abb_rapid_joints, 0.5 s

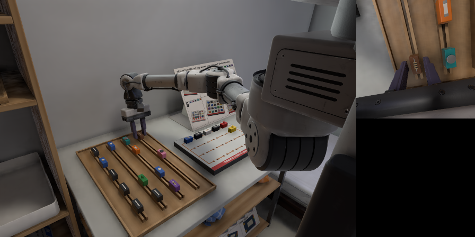R joints 37 88 -98 68 -83 92 -150, 828 -31 37, -20 0 -98, -2 100 0, 32. Torso joints 601. Base. Camera 96 345 522, 70 -56 -45, -61 -79 2
MoveAbsJ [36.6,88.2,-97.9,67.9,-82.9,91.9,-150.2], vmax, fine, tool0;
g_MoveTo 31.8;
Set_torso [601.1];
Set_base [0.0,0.0,0.0];

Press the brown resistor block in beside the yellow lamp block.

g_MoveTo 0.0;
Set_base [-0.1,-0.2,0.0];
